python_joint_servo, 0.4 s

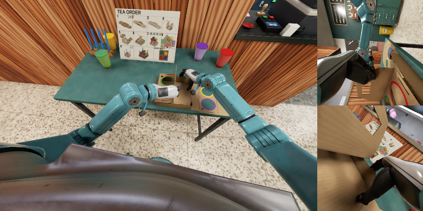R joints 50 18 -48 75 38 -37 2, 641 -57 33, 28 19 -94, 77 55 34, 86, tips 15 -5 123, 21 96 125, 4 96 126. L joints 22 20 -35 123 35 -47 -51, 475 2 130, 72 -25 -65, -1 93 -36, 0, tips 14 -39 124, 21 -48 125, 3 -51 125. Torso joints 274. Base. Camera 146 13 533, 50 10 -86, 20 -98 0
right.servo_j([0.869, 0.323, -0.834, 1.308, 0.671, -0.652, 0.035])
right.gripper.move(0.086)
right.move_thumb(0.015, -0.005, 0.123)
right.move_index(0.021, 0.096, 0.125)
right.move_middle(0.004, 0.096, 0.126)
left.servo_j([0.378, 0.351, -0.609, 2.144, 0.609, -0.827, -0.893])
left.gripper.move(0.000)
left.move_thumb(0.014, -0.039, 0.124)
left.move_index(0.021, -0.048, 0.125)
left.move_middle(0.003, -0.051, 0.125)
torso.move(0.274)
base.move(0.000, 0.000, 0.000)

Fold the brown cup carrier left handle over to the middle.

right.servo_j([0.867, 0.326, -0.843, 1.291, 0.696, -0.623, 0.008])
right.gripper.move(0.082)
right.move_thumb(0.016, -0.001, 0.124)
left.servo_j([0.368, 0.339, -0.601, 2.136, 0.614, -0.825, -0.911])
left.move_thumb(0.023, -0.075, 0.104)
left.move_index(0.018, -0.022, 0.110)
left.move_middle(0.006, -0.035, 0.114)
